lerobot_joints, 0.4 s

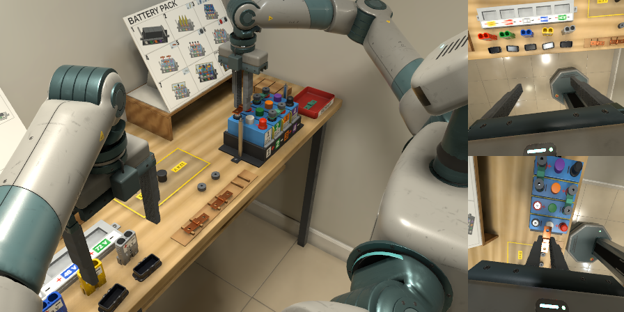R joints 106 51 -95 99 -78 96 -38, 602 -327 176, -1 1 -100, -100 7 1, 19. L joints 124 56 -92 120 -60 102 -113, 451 287 291, 0 0 -100, 0 -100 0, 128. Torso joints 618. Base. Camera 81 565 803, 41 -67 -62, -85 -53 0
{"right_j1.pos": 106.4, "right_j2.pos": 51.4, "right_j3.pos": -94.8, "right_j4.pos": 98.7, "right_j5.pos": -78.0, "right_j6.pos": 96.4, "right_j7.pos": -38.3, "right_grip.pos": 15, "left_j1.pos": 124.2, "left_j2.pos": 55.7, "left_j3.pos": -92.3, "left_j4.pos": 119.6, "left_j5.pos": -60.2, "left_j6.pos": 102.5, "left_j7.pos": -113.2, "left_grip.pos": 100, "t1.pos": 617.7, "forward.pos": 0.0, "left.pos": 0.0, "turn_left.pos": 0.0}

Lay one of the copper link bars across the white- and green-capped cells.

{"right_j1.pos": 103.4, "right_j2.pos": 53.2, "right_j3.pos": -95.5, "right_j4.pos": 90.3, "right_j5.pos": -82.0, "right_j6.pos": 95.2, "right_j7.pos": -48.9, "right_grip.pos": 0, "left_j1.pos": 124.2, "left_j2.pos": 55.7, "left_j3.pos": -92.3, "left_j4.pos": 119.6, "left_j5.pos": -60.1, "left_j6.pos": 102.5, "left_j7.pos": -113.2, "left_grip.pos": 100, "t1.pos": 617.6, "forward.pos": 0.0, "left.pos": -0.2, "turn_left.pos": 0.0}
